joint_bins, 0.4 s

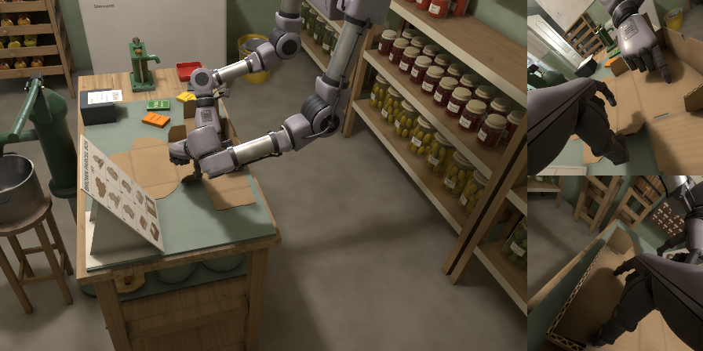R joints -2 -4 75 -144 75 82, 346 -32 825, 0 2 -100, 4 100 2, 74, tips 15 -16 121, 26 103 125, 5 44 74, -11 40 66, -27 38 60. L joints 8 6 69 -130 70 92, 450 110 869, 4 -8 -100, -30 95 -9, 33, tips 15 -13 111, 24 -79 112, 5 -43 75, -11 -40 66, -27 -38 59. Torso joints 620. Base. Camera 589 1114 1726, -26 -71 -66, -95 30 6

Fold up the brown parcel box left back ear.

128 128 128 128 128 128 156 128 128 128 128 128 128 128 128 128 128 128 128 128 128 128 127 131 128 136 129 126 69 128 127 128 128 128 128 128 128 128 128 128 128 128 128 128 128 128 128 128
